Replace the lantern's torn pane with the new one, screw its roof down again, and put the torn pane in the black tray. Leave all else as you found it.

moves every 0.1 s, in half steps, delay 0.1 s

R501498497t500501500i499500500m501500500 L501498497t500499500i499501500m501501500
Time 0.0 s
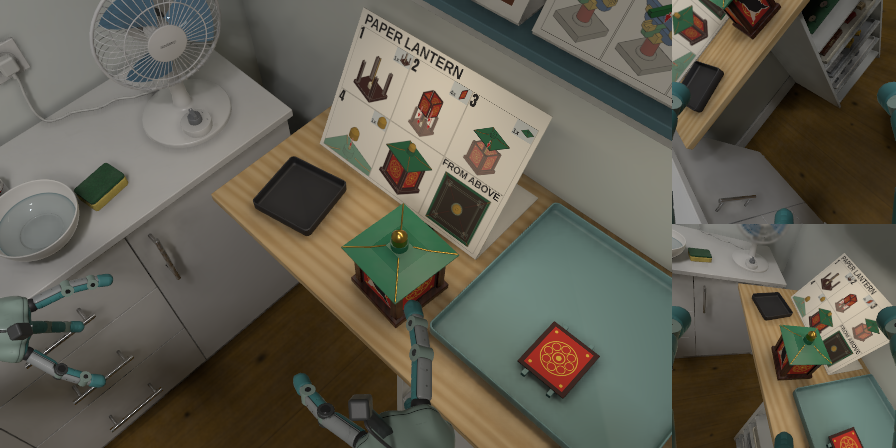C556 R493663315475540588597512522142t500418647i571541647m429541647e560678237 L386708350575562525528504404142t500582647i571459647m429459647e300713297

R503508497492506513500t500509500i492496500m508496500 L520496491489492497500t500491500i492505500m508505500
R510524497477514534500t500512500i490494500m510494500 L551492484473480494500t500488500i490506500m510506500
R514540498462524554500t500511500i491494500m509494500 L582488474456468493500t500489500i490505500m510505500e538486561
R518550498455532564500t500507499i491495499m509495499 L604486469446460490500t500492500i490505500m510505500e564500584
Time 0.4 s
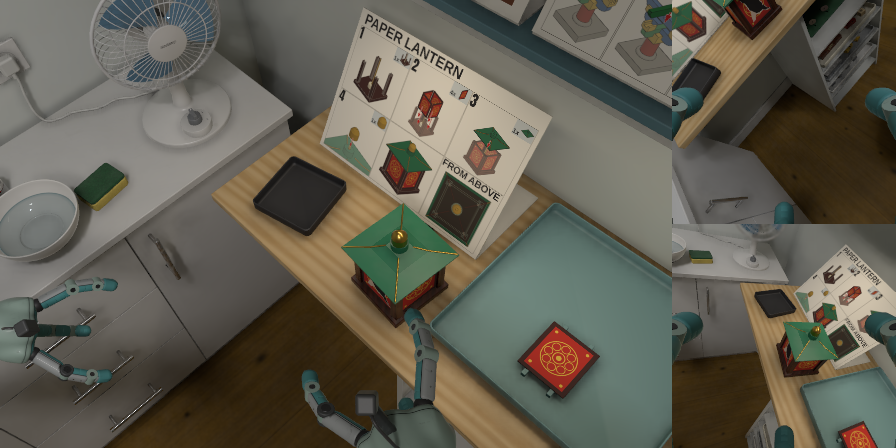C556 R493665315475543587596521517127t500429647i562536647m438536647e560678237 L390708349574563524533497406127t500572647i562464647m438464647e301712298

R521552500452536568500t500506500i491495500m509495500 L613484466442456489500t500494500i490505500m510506500e588514600
R521558500447542571500t500505500i491495500m509495500 L625482463436450489500t500495500i491506500m509506500e613516613
R523564499439552578500t500506500i490494500m510494500 L642480457427442487500t500495500i491506500m509506500e647512626
R525574498430562583500t500507500i490494500m510494500 L661478451417432489500t500493500i490506500m510506500e678502632
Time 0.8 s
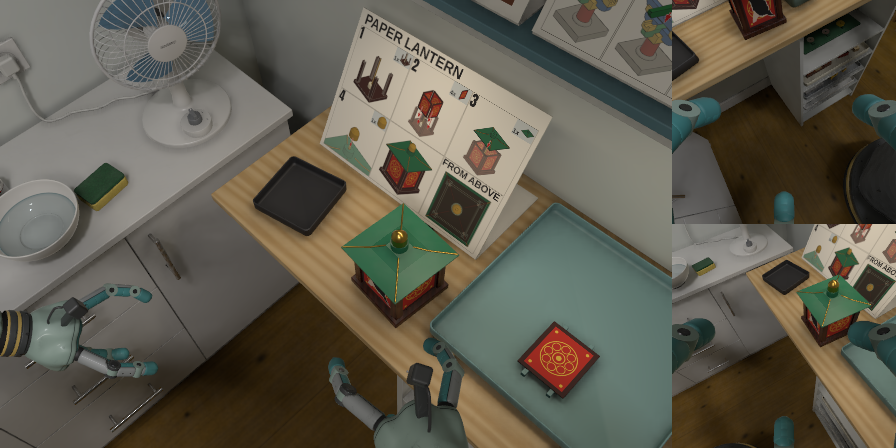C556 R496674315473555579582556489105t500436647i551530647m449530647e560683238 L407707345572566521553467422104t500563647i551471647m449471647e312712312

R527580498425572587500t500508500i490494500m510494500 L675478449412426488500t500492500i490506500m510505500e701492625
R527580500425578582500t500508500i490494500m510494500 L675476449413424490500t500491500i490506500m510506500e712484607
R525578498425580576500t500508500i490494500m510494500 L665478452420426492500t500491500i490506500m510506500
R521568500434574563500t500508500i490494500m510494500 L643480455429434493500t500492500i489506500m510506500
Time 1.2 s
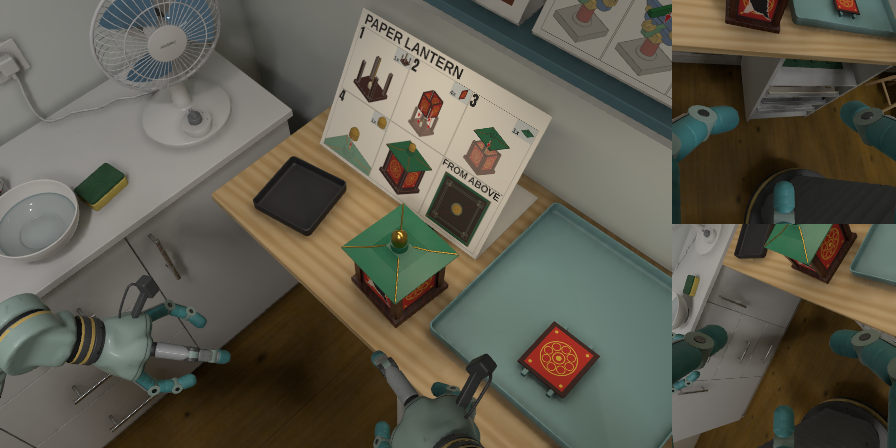C556 R500687315470571564538570440080t500446647i539522647m461522647e559688241 L433704337568571516572438470079t500553647i539478647m461478647e340712331

R516554499444562547500t500509500i489494500m511494500 L613484464444446495500t500492500i489506500m511506500
R510538499460546532500t500512500i489494500m511494500 L578488473461462496500t500488500i489506500m511506500
R504520499t500512500i490495500m510494500 L543492484478478496500t500488500i489506500m511506500
R499508498t500512500i495497500m505497500 Lt500487500i489506500m511506500
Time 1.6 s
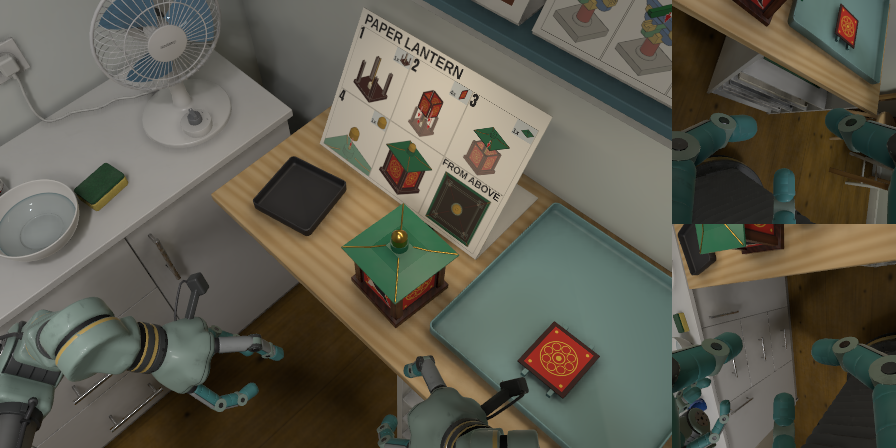C556 R503696315469580551497553415052t500459647i526515647m474515647e558692243 L451702332565574513574433511051t500541647i526485647m474485647e365709339

Rt500512500i497498500m503498500 Lt500487499i489507499m512507499
Rt500504499i494496498m506497498 Lt500487499i494503499m506503499
R499498498500500500500t500515494i479488489m521488489 Lt500487500i495503500m505503500
Rt500503499i499499499m501499499 Lt500489500
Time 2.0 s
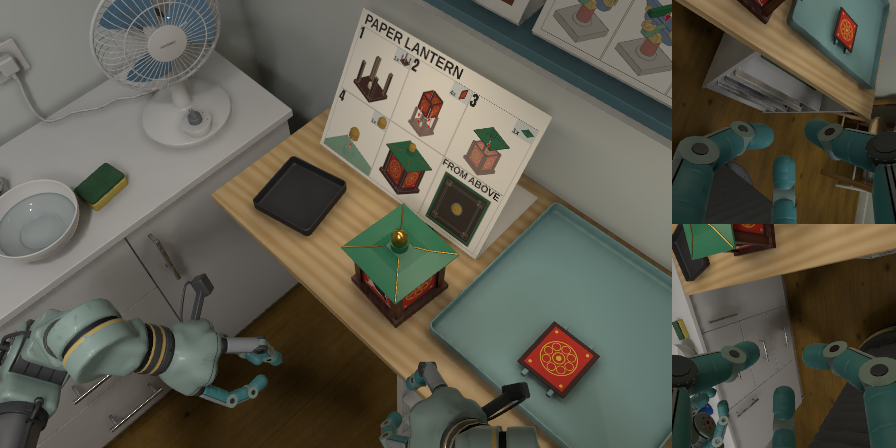C556 R503697314470581550494551414033t500471646i519511646m481511646e558692244 L452702331566574513573433515024t500524646i515491646m485491646e368708339

Rt500511497i490494495m510494495 Lt500493497i487508494m513508494
R497496497t500497503i511506505m489506505 L497496499t500498500i499501500m501501500
R497494497m491505504 L497494497t500492497i491505495m509505495
Lt500483492i483510487m518510487
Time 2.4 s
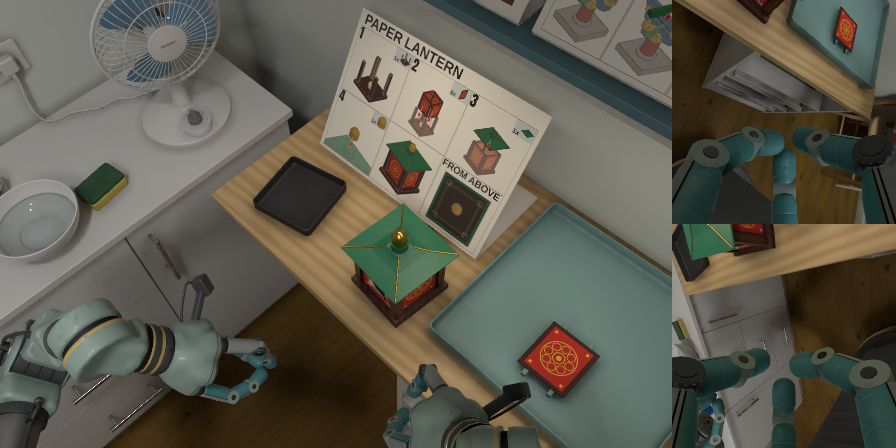C556 R503697314469581550493551414021t500478645i515508644m485508644e558692244 L452702332566574513573433514008t500516646i509495645m491495645e368708339

Lt500501501i502498501m498499501
Li507495504m493495504
hold
hold
